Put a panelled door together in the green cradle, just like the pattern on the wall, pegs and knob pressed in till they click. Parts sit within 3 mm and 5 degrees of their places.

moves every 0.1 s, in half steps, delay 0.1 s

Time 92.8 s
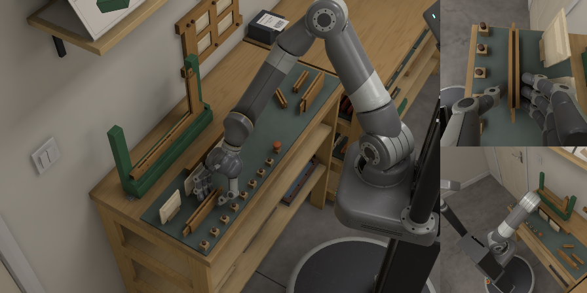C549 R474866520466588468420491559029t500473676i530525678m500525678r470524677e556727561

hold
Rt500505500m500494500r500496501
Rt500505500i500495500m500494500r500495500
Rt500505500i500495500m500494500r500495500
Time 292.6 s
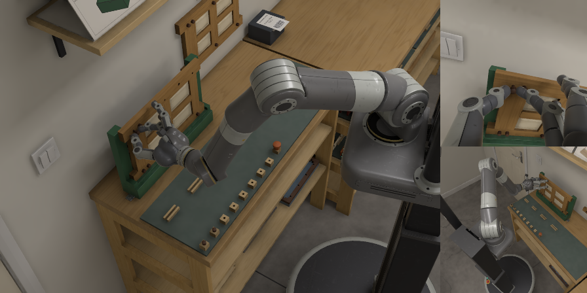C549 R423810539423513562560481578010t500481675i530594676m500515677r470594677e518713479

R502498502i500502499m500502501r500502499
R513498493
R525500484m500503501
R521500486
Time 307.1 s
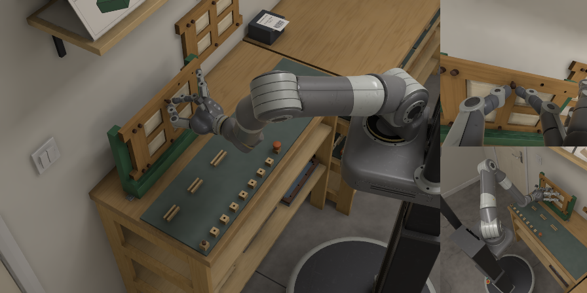C549 R448810569423513562559481578002t500485676i530624657m500511678r470624658e517717476

Rt500505500
R498500502t500502499m500496498r500501499
R496500504t500506498i500497503m500490496r500499501
R492500505t500503498i500493506m500493497r500496504
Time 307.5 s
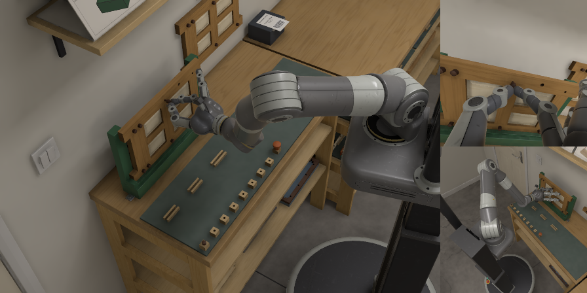C549 R447810569423513562559481578000t500488676i530624657m500508678r470623658e517717476

R487500509t500505498m500492497
R483500513i500495504m500492497r500496503
R483500513i500495503r500497502
R481498513i500496503r500497502
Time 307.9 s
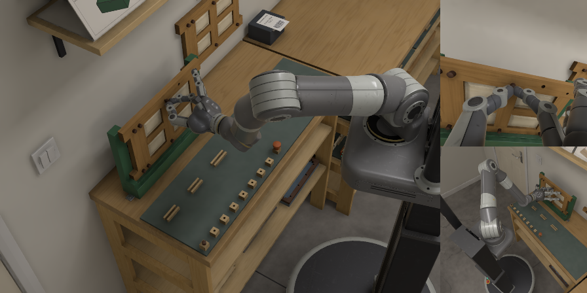C549 R445810570423513562560481578000t500488676i530617663m500507678r470618662e516718478

R479498512i500496503r500495503
R485500511r500495503
R485500509500500502500m500492497
hold
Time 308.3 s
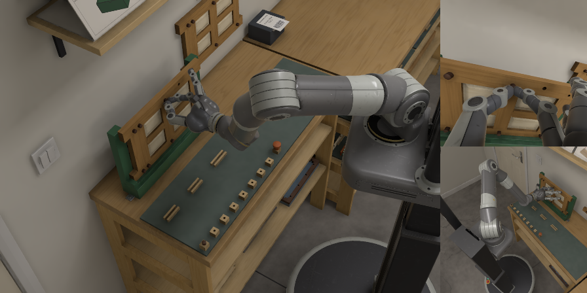C549 R444810571423513562560481578000t500489675i530613666m500507678r470613666e516718478

hold
R492498505t500503499m500494498
R500498500t500501500m500498500
R515498487498498498500t500499500m500501500e511488489
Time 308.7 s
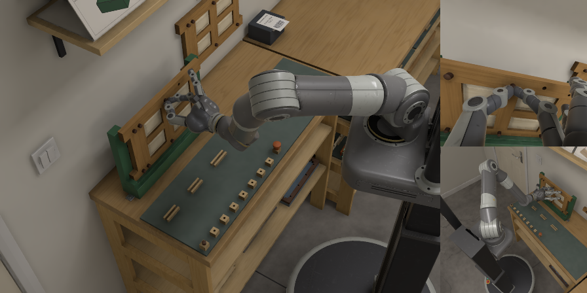C549 R444810571423513562560481578000t500489675i530613667m500507678r470612666e516718478

R530500474494498494500t500498500m500502500e519474485
R543500459489496489500t500491500i500505496m500510500r500505497e531452490
R550502448483494485500t500488500i500508494m500513500r500509494e540434497
R547504441479492482500i500509493m500512500r500509493
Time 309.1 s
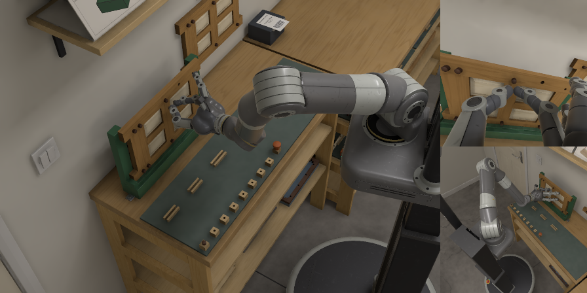C549 R452810564422521559557483580005t500484676i530615665m500513678r470615665e522708476

R541506435476490478500i500507494r500507494
R536510429474490476500i500505496
R530512426472492476500
R524514424472494476500r500502499
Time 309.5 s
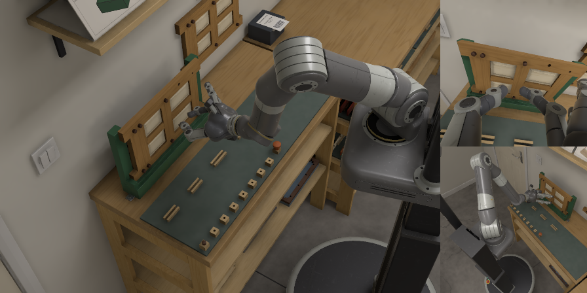C549 R461813549424543549549489586023t500476676i530624658m500522678r470623658e534691480

R518516421472494474500
R514518423472494474500
R512520421472496474500
R510522421472498474500e531474508
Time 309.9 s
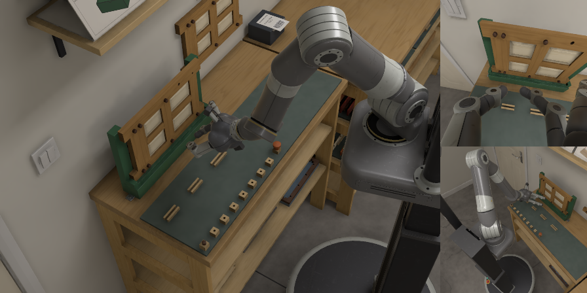C549 R465817532432565535545499589023t500476676i530625657m500522678r470625657e544681485

R506524418474500472500e522484504
R504528420474502470500e512492505
R502530422474502470500
R500532424476502470500
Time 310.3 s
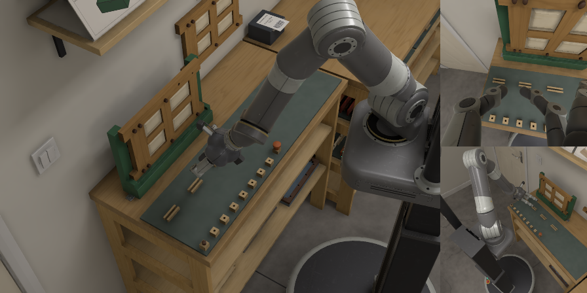C549 R467823514448583521546506588023t500476676i530625657m500522678r470625657e547679484

R498534424478502470500
R498538426480502468500
R498544430483504467500
R495548433483504467500
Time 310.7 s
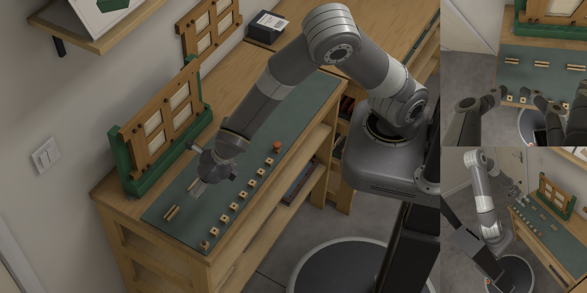C549 R468831498469594509550508586023t500476676i530625657m500522678r470625657e542685480

R495552437483504467500
R494558445483502467500
R493564455485502467500
R495566465488502471500
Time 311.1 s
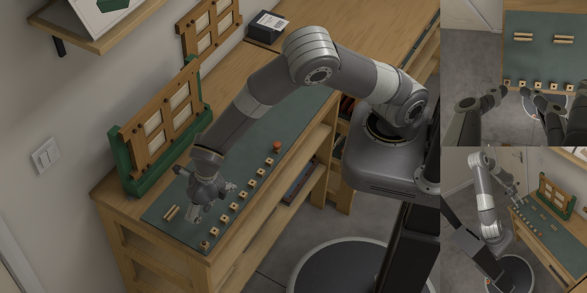C549 R468843484494600499554504584023t500476676i530625657m500522678r470625657e529697478

R496564476490502475500
R497552486491502483500
R498540494493500489500
R498526498
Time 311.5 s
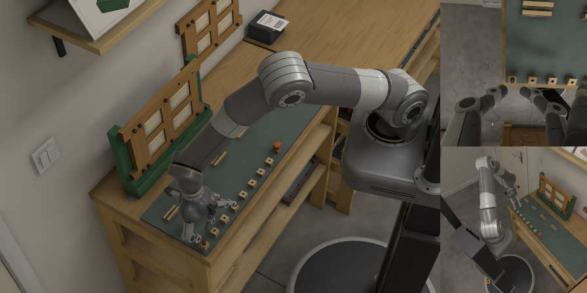C549 R467856479510599493556500583023t500476676i530625657m500522678r470625657e520710479

R500516500
hold
hold
hold
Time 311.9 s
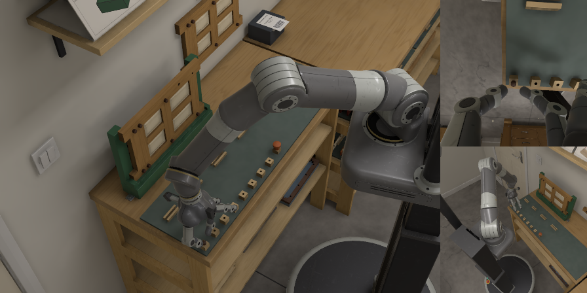C549 R467859479511599492556500583023t500476676i530625657m500522678r470625657e519712480

R500506500
R500510500
R500516500
R500520500
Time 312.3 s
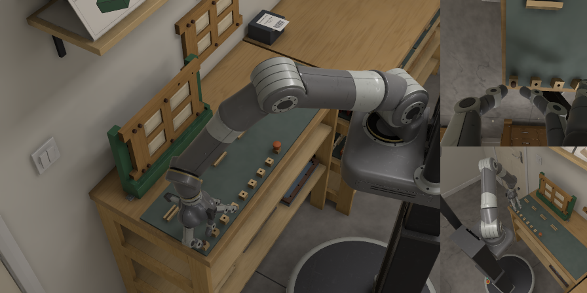C549 R467861479511599492556500583023t500476676i530625657m500522678r470625657e518713480

R500522500
R500518502
R500510502
R498504500
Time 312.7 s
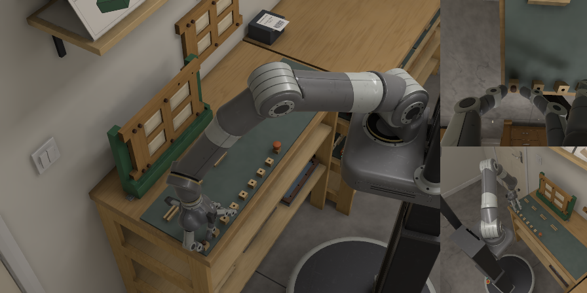C549 R467865479512599492556500583023t500476676i530625657m500522678r470625657e516716480

hold
hold
Rt500504500m500496500
Rt500505500m500495500
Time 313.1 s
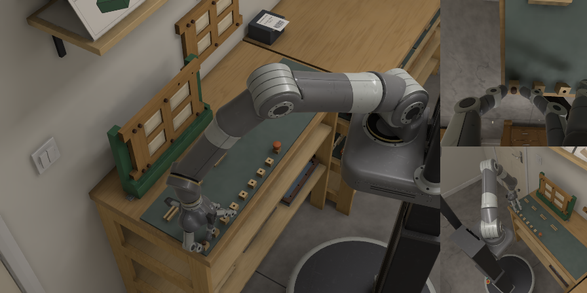C549 R467865479511599492556500583022t500476676i530625657m500522678r470625657e516716480

Rt500505500
Rt500505500m500495500
Rt500505500m500499500
Rt500502499m500497499
Rt500504498i500498502m500492497r500498502
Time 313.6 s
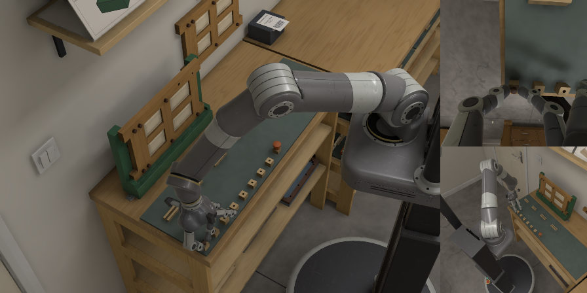C549 R467865479511599492556501583014t500481676i530625657m500519679r470625657e516716480

Ri500496503r500496504
Rt500504498i500495504m500491497r500495504
R500498500t500504499i500496503m500493498r500495504
R500496500i500494505r500496503
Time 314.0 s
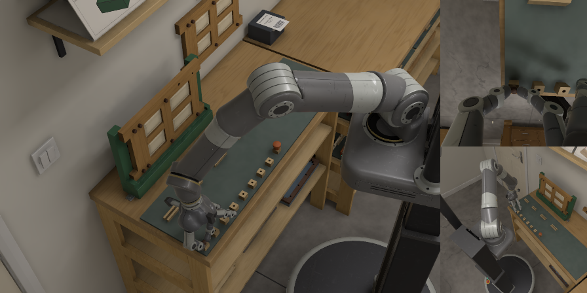C549 R467865479511599492556500583010t500483675i530620661m500516677r470620661e516716480

R500490500i500493505r500495504
R500484500t500504499m500492498r500494504
R500480502t500505498i500495503m500491497r500494504
R502480506502500500500t500507498i500494504m500490496r500494504
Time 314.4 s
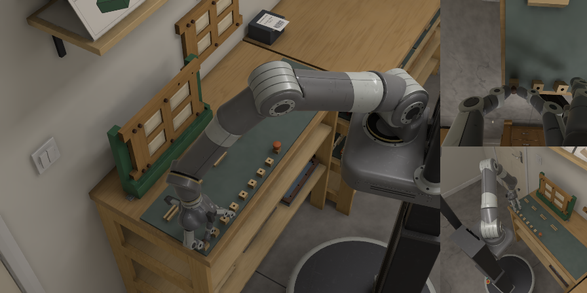C549 R467862479511599492556501583009t500483675i530613666m500515678r470614666e517714480

R505472516504500506500t500508497i500493504m500489495r500493505
R506458527505500512500i500493504m500488495r500492505e525450508
R508448547511498519500t500509497i500494504m500487495e537434511
R513444565514498525500i500494503m500486494r500496502e547430510
